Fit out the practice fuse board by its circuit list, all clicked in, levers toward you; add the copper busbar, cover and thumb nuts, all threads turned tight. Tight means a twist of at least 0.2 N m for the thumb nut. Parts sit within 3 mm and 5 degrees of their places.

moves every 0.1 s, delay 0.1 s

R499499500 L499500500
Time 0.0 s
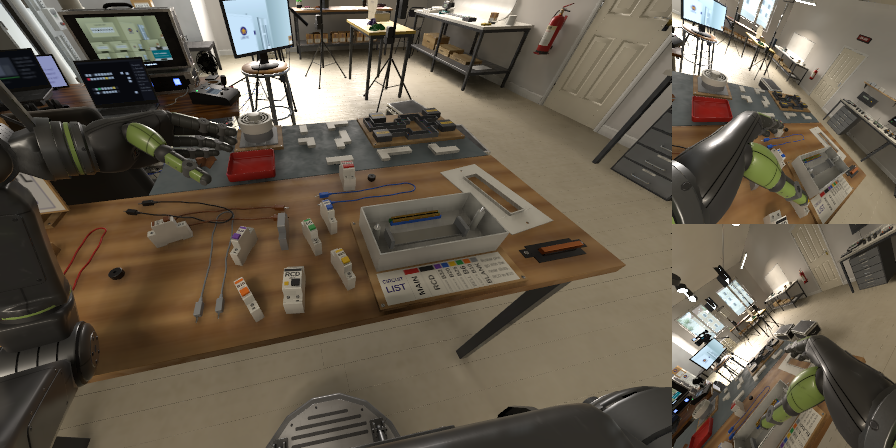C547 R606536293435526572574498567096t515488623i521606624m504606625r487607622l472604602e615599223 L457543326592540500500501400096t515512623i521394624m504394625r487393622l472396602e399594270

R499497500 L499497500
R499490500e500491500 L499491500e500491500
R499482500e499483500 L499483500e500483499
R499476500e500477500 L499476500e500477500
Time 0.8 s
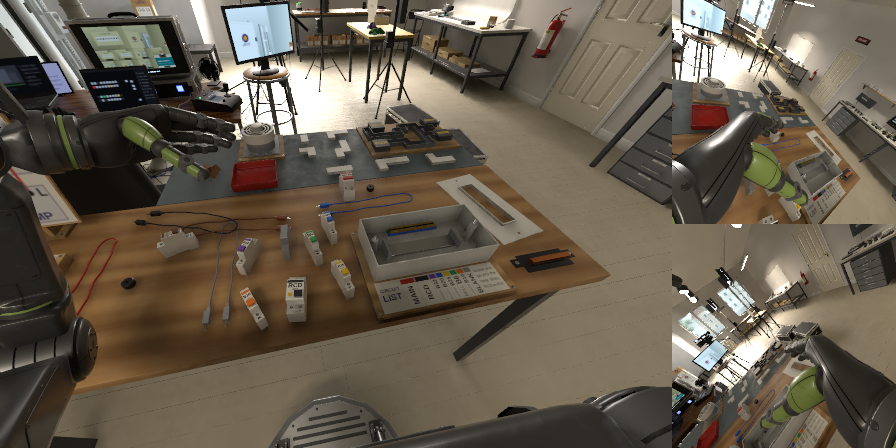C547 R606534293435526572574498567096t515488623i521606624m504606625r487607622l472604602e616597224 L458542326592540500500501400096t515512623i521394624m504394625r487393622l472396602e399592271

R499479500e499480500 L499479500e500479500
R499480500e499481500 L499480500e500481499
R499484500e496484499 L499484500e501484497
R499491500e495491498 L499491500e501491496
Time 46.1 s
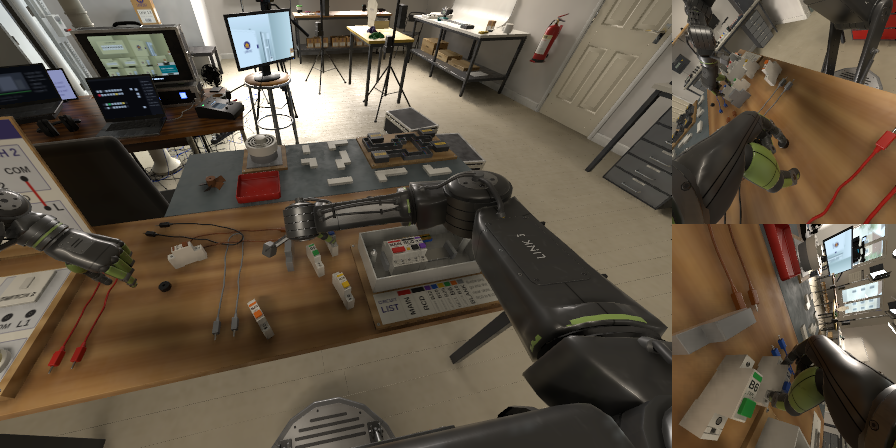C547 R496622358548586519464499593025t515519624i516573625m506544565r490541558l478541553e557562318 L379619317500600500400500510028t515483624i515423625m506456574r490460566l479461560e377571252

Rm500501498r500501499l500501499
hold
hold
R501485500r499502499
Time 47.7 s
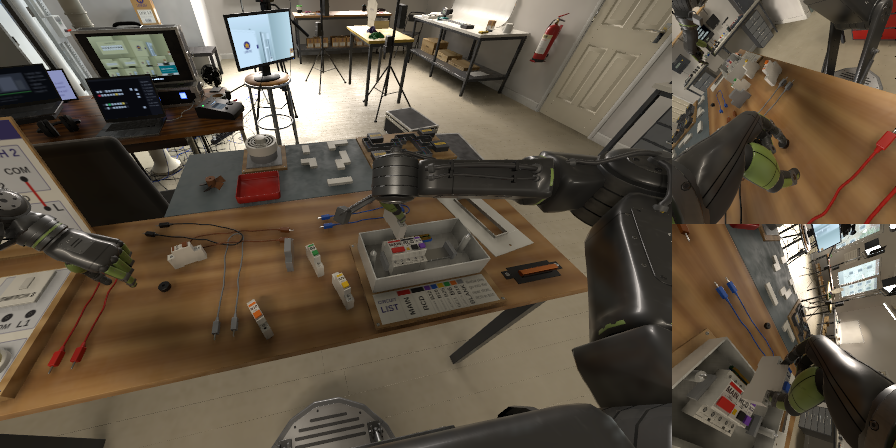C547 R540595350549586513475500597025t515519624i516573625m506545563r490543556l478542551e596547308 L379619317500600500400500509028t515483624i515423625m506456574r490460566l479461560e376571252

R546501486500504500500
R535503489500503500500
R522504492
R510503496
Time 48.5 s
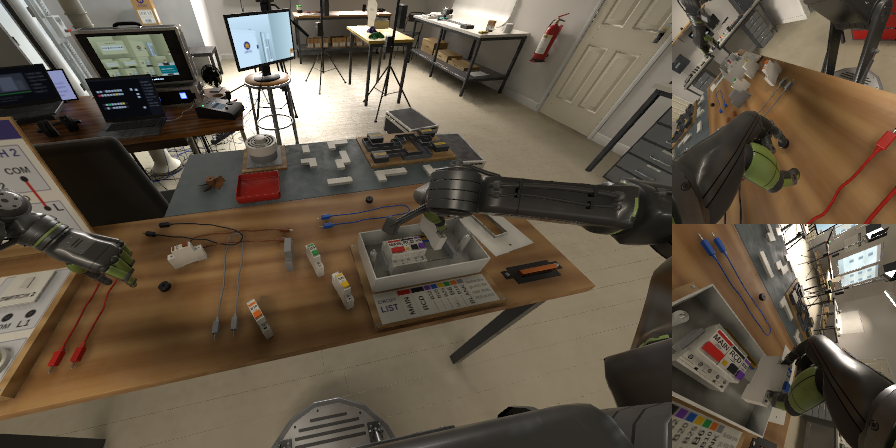C547 R559597345549587510480500598025t515519624i516573625m506545563r490543556l478542551e614549293 L379619317500600500400500510028t515483624i515423625m506456574r490460566l479461560e376571252

R500521499501502498500
R500529499501502499500
R500532499
R498528498
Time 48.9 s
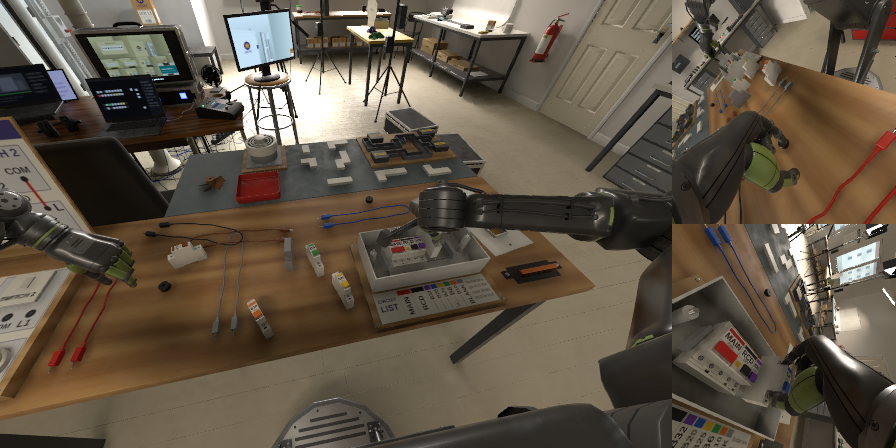C547 R559607345551586510482499598025t515519624i516573625m506545563r490543556l478542551e612552295 L379619317500600500400500509028t515483624i515423625m506456574r490460566l479461560e376571252

R497522498
R497518498
R497515498
R498511499500501500500
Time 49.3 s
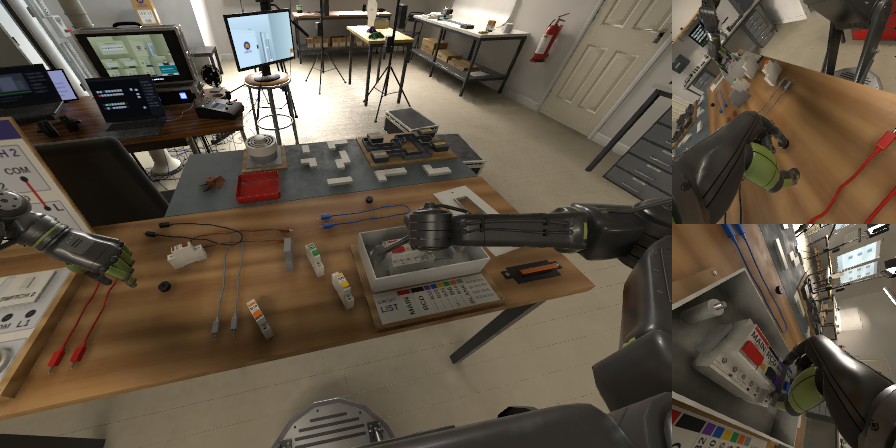C547 R557616344551585510482499598025t514519624i516573625m506545563r490543556l478542551e610557296 L379619317500600500400500509028t515483624i515423625m506456574r490460566l479461560e376571252

R498508499500502500500
R498507498500503500500t505524495i503477494e493501506
R499509498499503500500
R499511498499503501500
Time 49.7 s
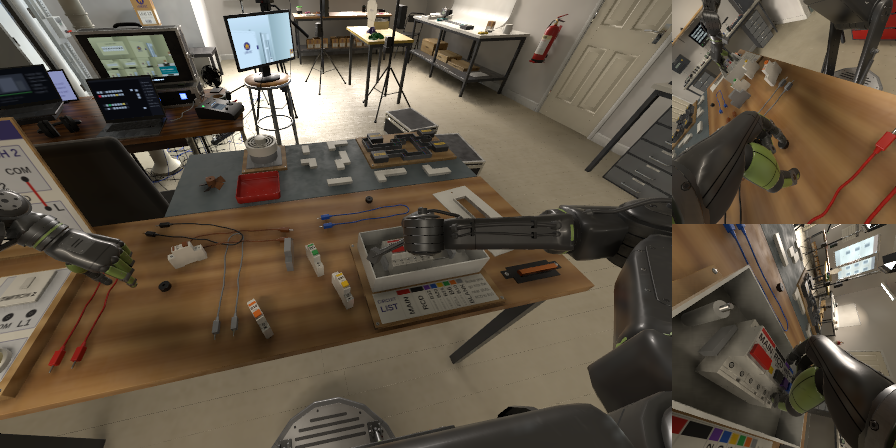C547 R557619345552585509486498599025t511519624i515573625m506545563r490543556l478542551e608558298 L379619317500600500400500509028t515483624i515423625m506456574r490460566l479461560e376571253

R500513498499503501500t509524494i503477494
R500513498t506524495i503477494
hold
hold
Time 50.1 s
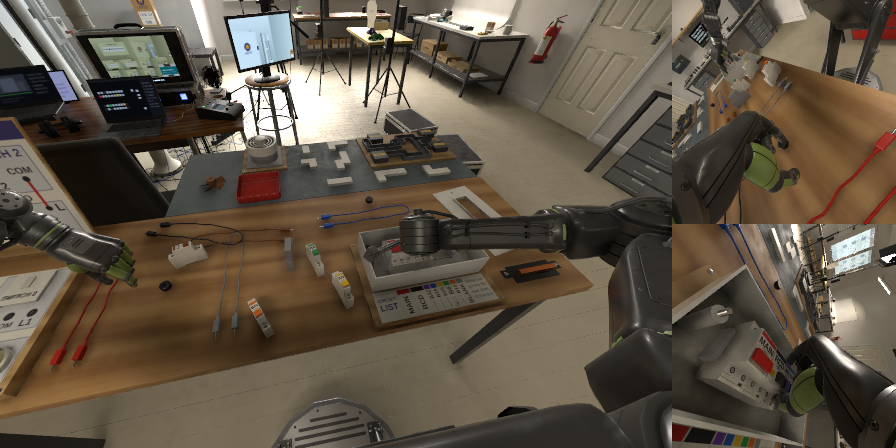C547 R557619346552585509490496599025t508518624i514572625m506545563r490543556l478542551e607559300 L379619318500600500400500510028t515483624i515423625m506456574r490460566l479461560e376571254

R501504497497495500500
R501497497496492500500
R501496498497494501500
R500497498499497501500
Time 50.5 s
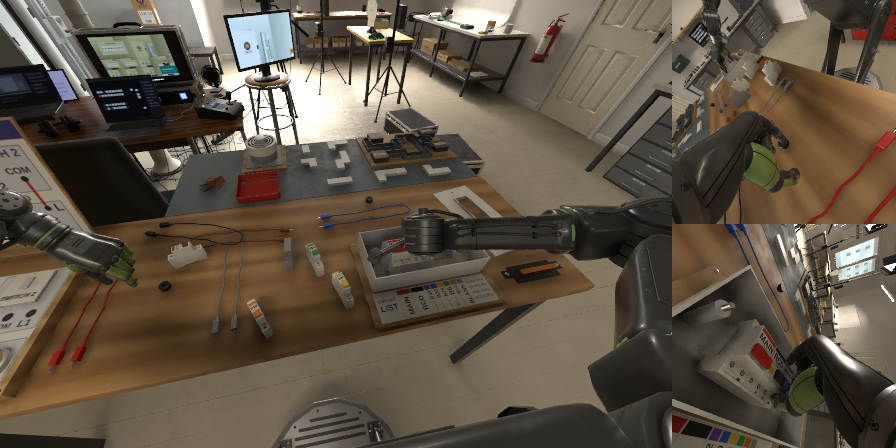C547 R557618345551585510483499599025t512518624i514572625m506545563r490543556l478542551e608558298 L379619317500600500400500510028t515483624i515423625m506456574r490460566l479461560e376571253

Rt502524495i504477494
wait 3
R499497498t501523494i504476493
R499496498
hold
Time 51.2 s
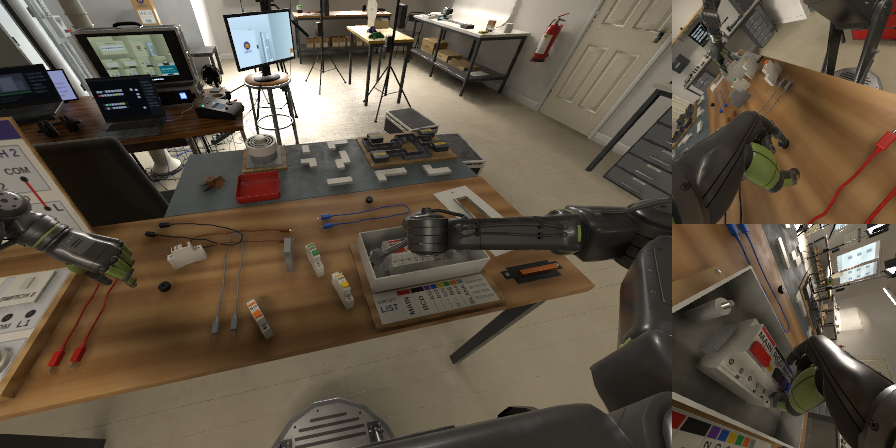C547 R557618344551585510482499598025t513519624i515573625m506545563r490543556l478542551e609558297 L379619317500600500400500509028t515483624i515423625m506456574r490460566l479461560e376571252

Rt499523494
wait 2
Rt499512498i501487498
R499496499t501500500i500499500
R499495499t500498500i500502500
R499493499t500496500i501504500
R499485499t500491500i500510500m500499503r500499502l500499501
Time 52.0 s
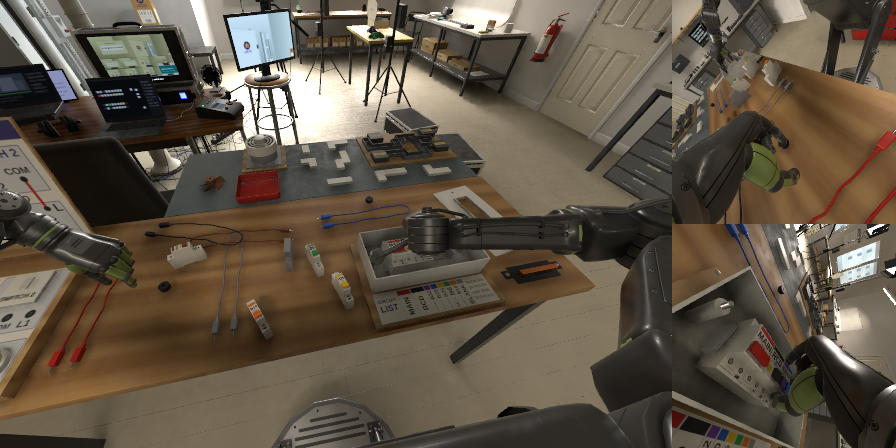C547 R557618344551586510482499598028t513517624i515575626m506545563r490543556l478542551e610557296 L379619317500600500400500509028t515483624i515423625m506456574r490460566l479461560e376571252

R498475499t501489500i500512500m500499507r501496503l501498505
R489465499500499500500t502493500i500508500m500498507r500499505l500499503
R476462499500497500500m500500506r500499503l501498504e484482516
R460473499499495500500m500500505r500501505l501498503
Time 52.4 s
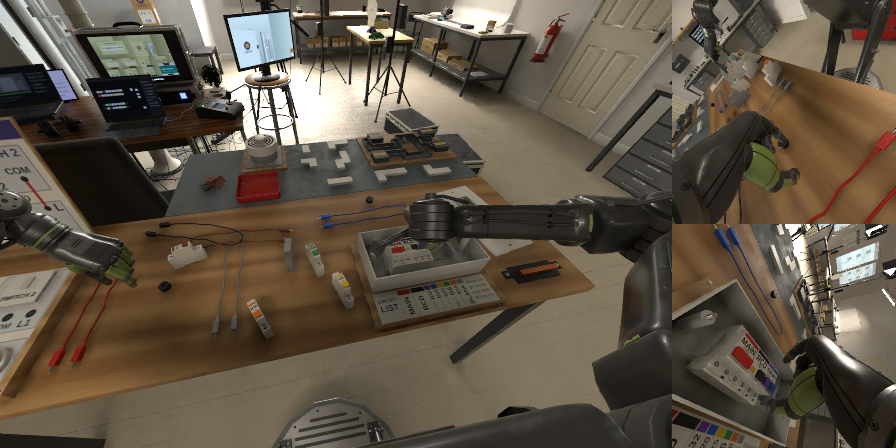C547 R556610344551586511482499598041t514508624i515585626m506544568r490541558l478540554e609554298 L379619317500600500400500509028t515483624i515423625m506456574r490460566l479461560e376571252

R449487497499494500500l501499503
R444496492499493500500r500501503
R445498486500493501500r500500502l500500502
R448499477500493501500e453499522
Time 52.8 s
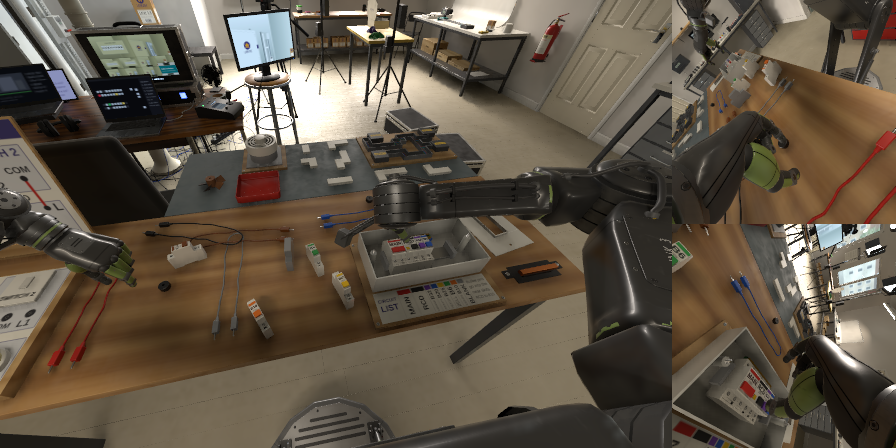C547 R534600343549586514473500596043t515507624i515586626m506543574r490541564l479539558e594550309 L379619317500600500400500510028t515483624i515423625m506456574r490460566l479461560e376571252

R451499469500492501500e452486518
R456498462500492501500r500499501e451474514
R462499458499493500500e451470510
R470505461499494500500e453474505
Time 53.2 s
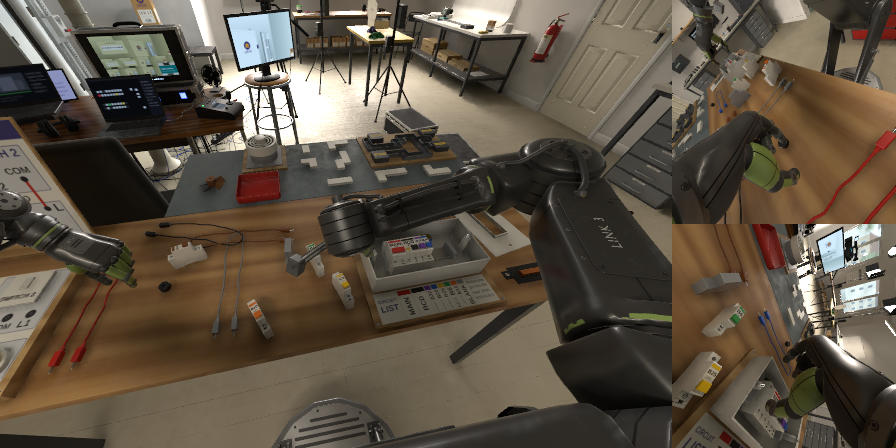C547 R513601331547586520462499593043t515507624i515586626m506543574r490541565l478539559e573546317 L379619317500600500400500509028t515483624i515423625m506456574r490460566l479461560e376571252

R478512469499496501500e459482501
R488516481499498501500e470489499
R495516491e483498500
R499510497
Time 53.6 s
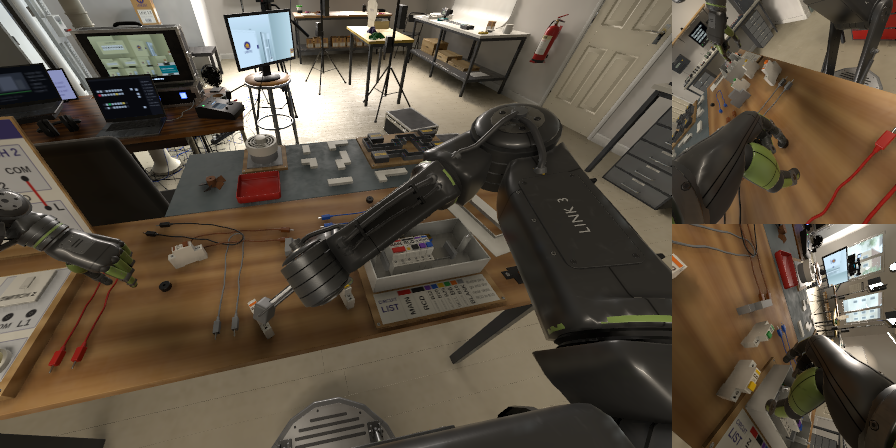C547 R503605319545586522456500590043t515507624i515586626m506543574r490540566l478539559e557537318 L379619317500600500400500509028t515483624i515423625m506456574r490460566l479461560e377571252

hold
hold
hold
R505507500501499500500t500505500i500497500
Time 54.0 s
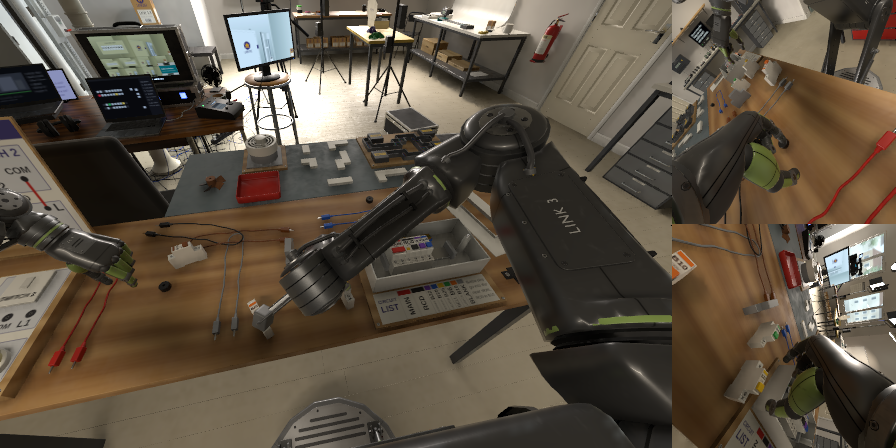C547 R502608318545587522456500590043t515507624i515586626m506543574r490540566l478539559e555538318 L379619317500600500400500510028t515483624i515423625m506456574r490460566l479461560e377571252

R508517501502499499500
R509526501
R507529501t500504500i500497500
R504524500i500497500
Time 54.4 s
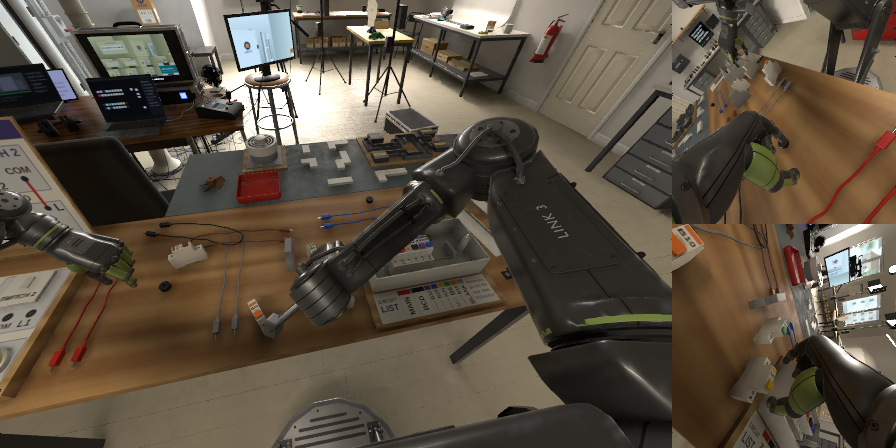C547 R504616319546586523455499590037t515511624i515584626m506543574r490540566l478539559e555542319 L379619317500600500400500509028t515483624i515423625m506456574r490460566l479461560e377571252

R502516499t500503500i500497500
R501508499t500503500i500496500
Rt500504500i500495500
Ri500495500
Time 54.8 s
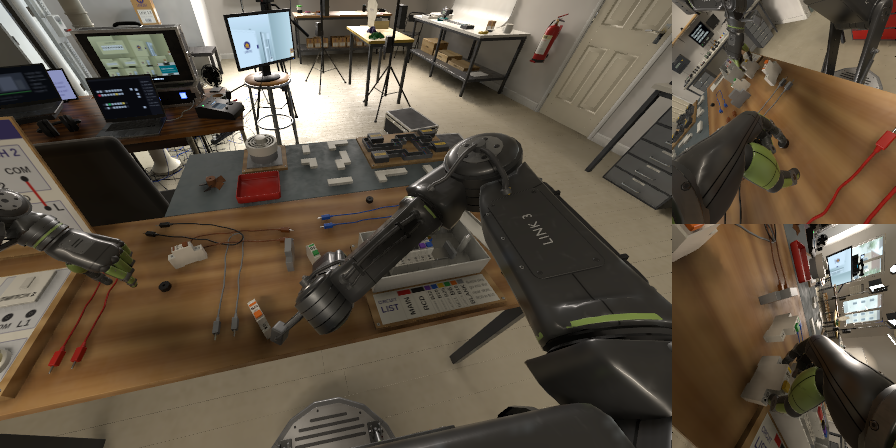C547 R505623319546586523455499590031t515515624i515579626m506543574r490540566l478539559e554548319 L379619317500600500400500510028t515483624i515423625m506456574r490460566l479461560e377571252

Rt500504500i499494499
Rt500504500i500494499
Rt500500499i500498500
Rt500509499i501491499m500500499r500500499l500501499
Rt501518496i502482496m500500497r500500497l501500497
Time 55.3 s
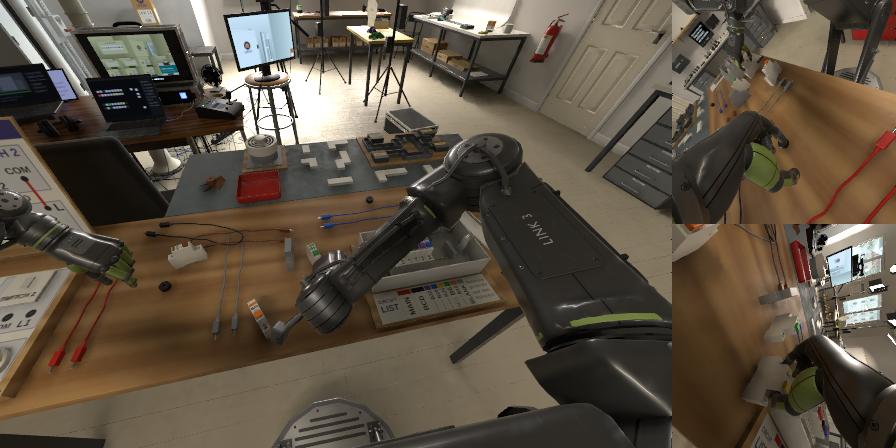C547 R505623319546586523455499589027t515517624i515575625m506543574r490540566l478539559e554548319 L379619317500600500400500509028t515483624i515423625m506456574r490460566l479461560e377571252

Rt502524495i503477494l501501497
Rm500500497r500500497
Rt502524495i503477494m500500497r500500497l501501498
Rm500500497l500500498
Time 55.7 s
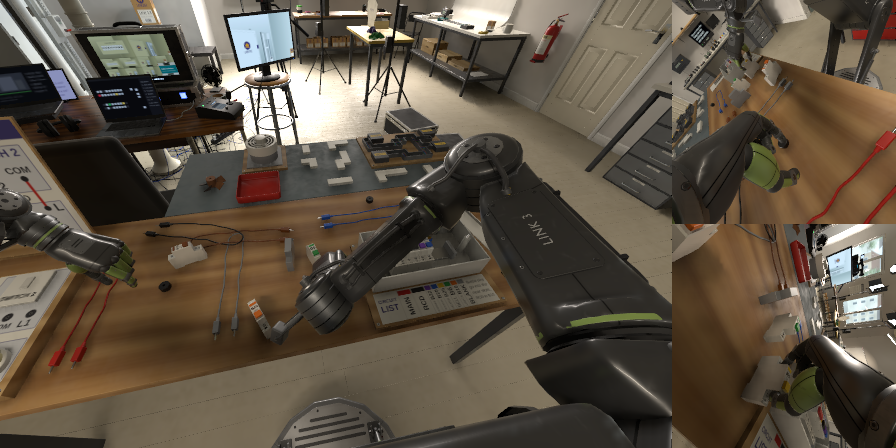C547 R505623319546586523455499590024t515519624i516573625m507543570r490540562l479540556e554548319 L379619317500600500400500510028t515483624i515423625m506456574r490460566l479461560e377571252

R501497499m500500497r500500497l500500498e498494500
R501485499
R501469499m500500497r500501497l500501498
R502453500
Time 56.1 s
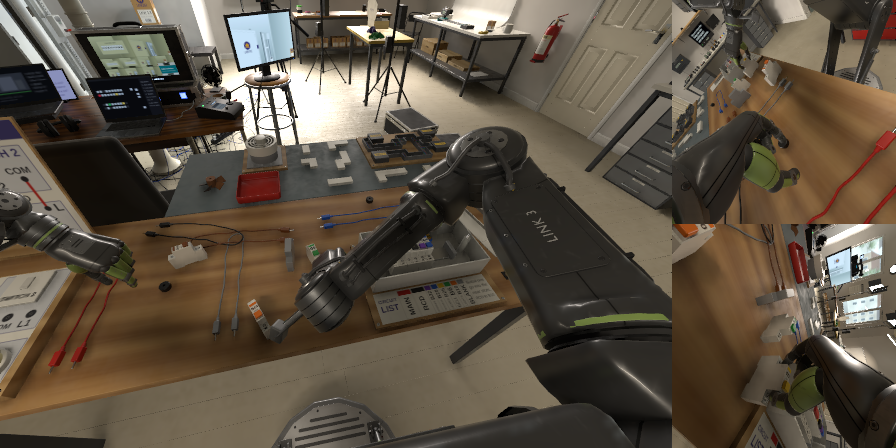C547 R505619319546586523455499589024t515519624i516573626m507544567r490540559l479540554e554545319 L379619317500600500400500509028t515483624i515423625m506456574r490460566l479461560e377571252

R505444504e515455492
R515449518500502500500m500501498r499501498l500501498e525451487
R525461532500505500500e538465486
R537479542500507501500
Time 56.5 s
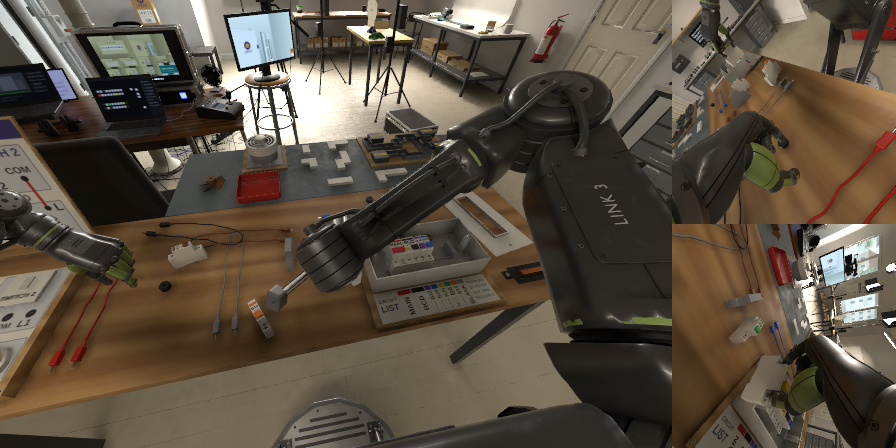C547 R509598324546586523457499590024t515519624i516573626m507544564r490541557l478541552e562529316 L379619317500600500400500510028t515483624i515423625m506456574r490460566l479461560e377571252

R545493544500507501500m500501499r500502499
R553499538500507500500
R558500529500508500500
R561499519500508500500
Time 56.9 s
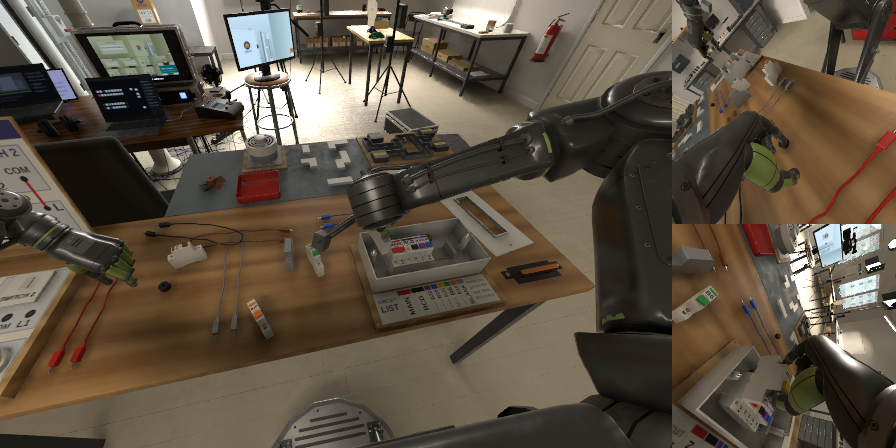C547 R529594341548586517468500595025t515519624i516573626m507545563r490543556l478542551e584527310 L379619317500600500400500510028t515483624i515423625m506456574r490460566l479461560e376571252

R562499511501507500500
R559499505501505500500
R552500501500505500500
R539503500500504500500e527508476
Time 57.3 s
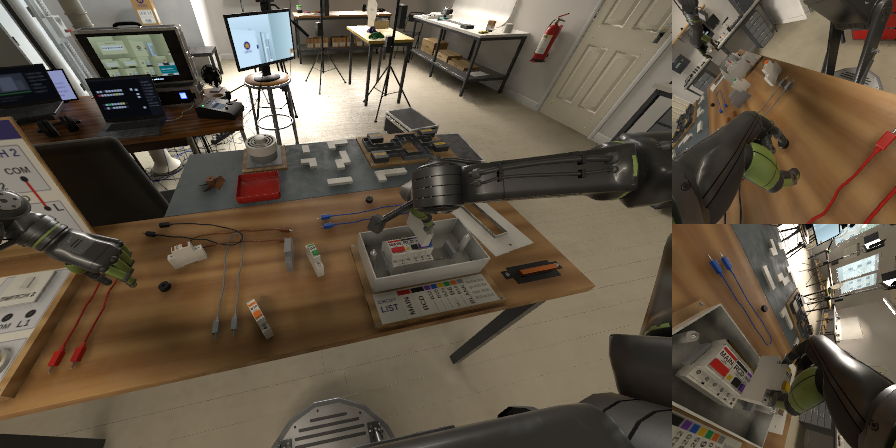C547 R554595346549587512477499597025t515519624i516573626m507545563r490543556l478542551e606532298 L379619317500600500400500509028t515483624i515423625m506456574r490460566l479461560e376571252

R524506499500502500500e515505485
R511503499500501500500
R503500499
hold
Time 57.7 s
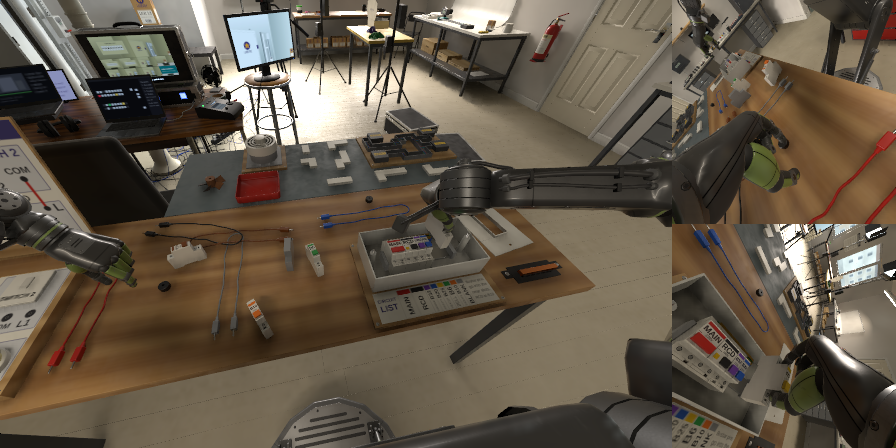C547 R563597346549587510480500598025t515519624i516573626m507545563r490543556l478542551e614535290 L379619317500600500400500510028t515483624i515423625m506456574r490460566l479461560e376571252

hold
hold
R501499499
R501505499501501500500
R502515498501501499500
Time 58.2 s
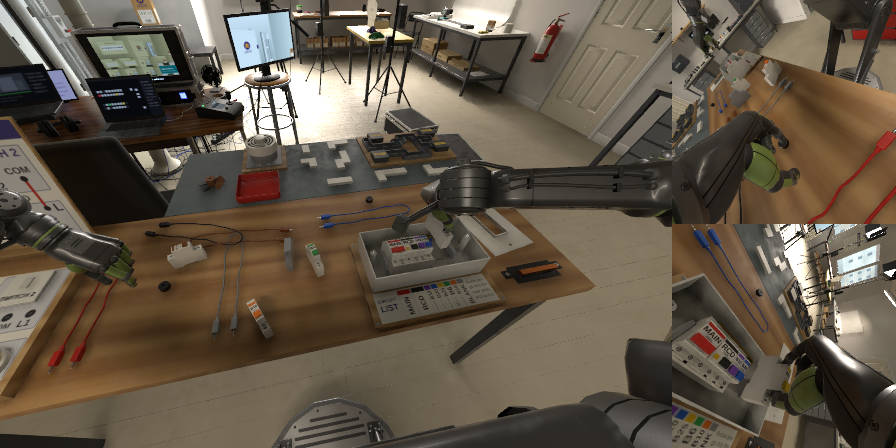C547 R563596346549587510480500598025t515519624i516573626m507545563r490543556l478542551e614535290 L379619317500600500400500510028t515483624i515423625m506456574r490460566l479461560e376571252

R501524498501501499500
R501530499501501499500
R499530499
R497526498e493508510
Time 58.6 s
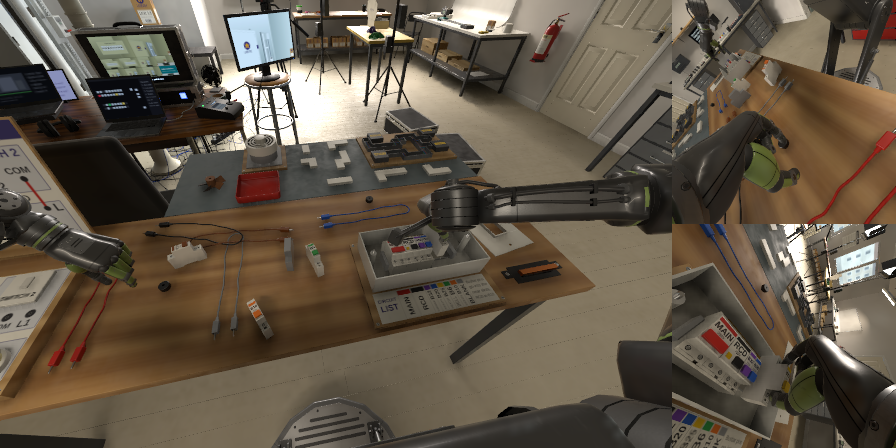C547 R563606346550586511482498598025t515519624i516573626m507545563r490543556l478542551e613539293 L379619317500600500400500509028t515483624i515423625m506456574r490460566l479461560e376571252

R496520498t503523494e493505509
R497516498e494508507
R498513498e497513504
R498509499500502501500e497511504
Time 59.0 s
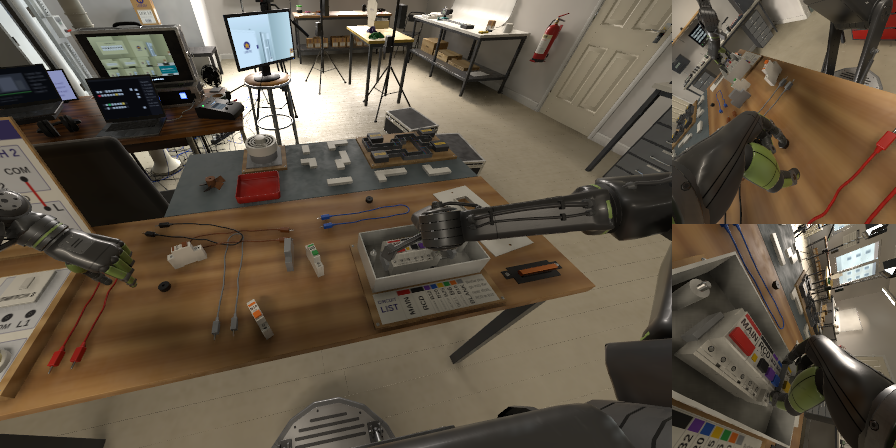C547 R562616345551586511482498598025t515519624i516573625m507545563r490543556l478542551e610542296 L379619317500600500400500510028t515483624i515423625m506456574r490460566l479461560e376571252

R498506499500503501500e495507505
R498508499500503500500e496507505
R499510498499503500500t507523495i502477494e495507505
R499512498498503500500t506523495i503476494e496506505
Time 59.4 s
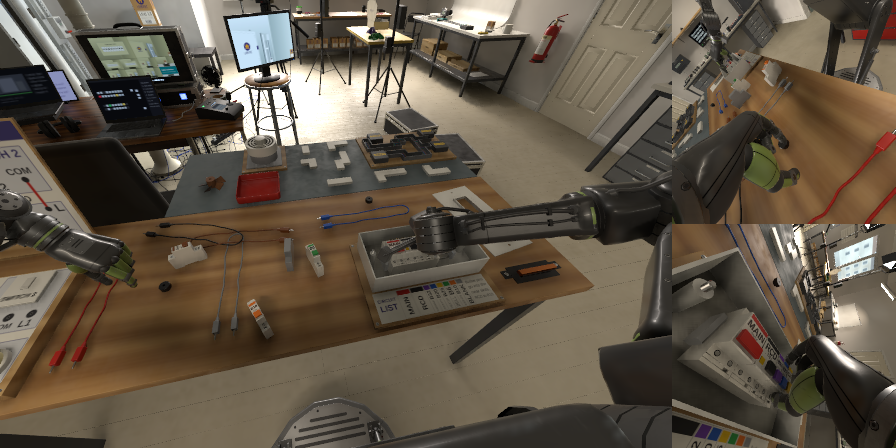C547 R562618346551585510485497599025t511519624i515573625m507545563r490543556l478542551e609546298 L379619317500600500400500509028t515483624i515423625m506456574r490460566l479461560e376571253

R500512498498502501500e496504504
hold
R501511497
hold
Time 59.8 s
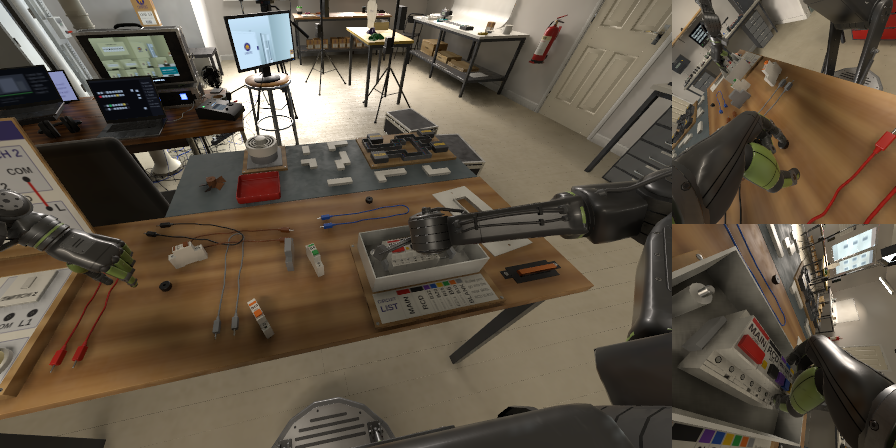C547 R562619347551585509489496599025t508519624i514572625m507545563r490543556l478542551e608547300 L379619318500600500400500510028t515483624i515423625m506456574r490460566l479461560e376571254

hold
R501503497497496500500
R502496497497492500500
R501495498
